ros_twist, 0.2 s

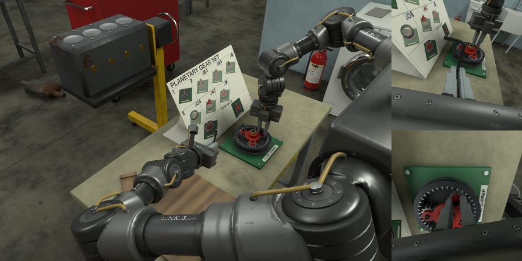R 478 -312 68, 0 0 -100, -95 -32 0, 14. L 510 -47 143, 19 -91 -38, -98 -21 0, 5. Base. Camera 45 527 821, 53 -56 -64, -72 -69 1

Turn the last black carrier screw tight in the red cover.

right_twist: {linear: {x: -0.002, y: -0.001, z: 0.001}, angular: {x: 0.00, y: 0.01, z: 2.04}}
right_gripper: {position: 0.014}
left_twist: {linear: {x: 0.000, y: 0.000, z: 0.000}, angular: {x: 0.00, y: 0.00, z: 0.00}}
left_gripper: {position: 0.000}
cmd_vel: {linear: {x: 0.000, y: 0.000}, angular: {z: 0.00}}
